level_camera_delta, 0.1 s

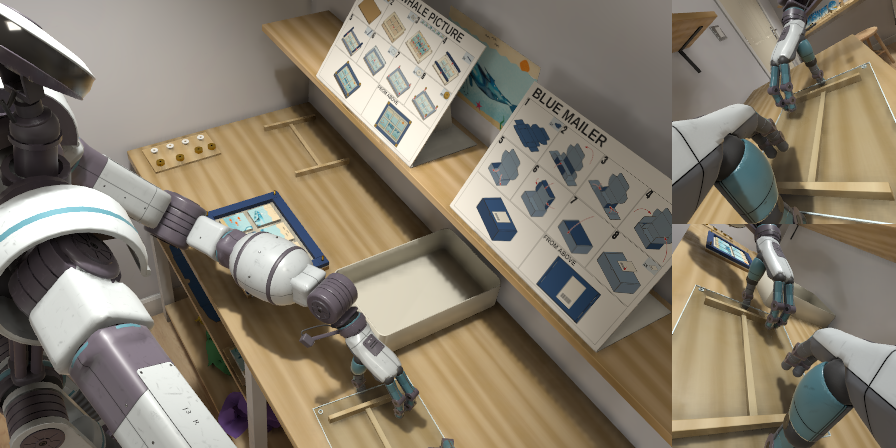R 268 1308 649, 2 99 17, 10 -17 98, 112, tips 20 -9 153, 34 123 155, 9 123 155. L 169 1309 856, 17 98 -12, -79 21 58, 87, tips 21 -4 153, 34 -110 155, 9 -111 155. Base. Camera 1342, 4 68 73, 100 -5 0

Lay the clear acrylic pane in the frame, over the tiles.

R499500502500500500498t501503501i500499500m500500500 L500499499500500500499t501499500i500499500m500500500 B500500500
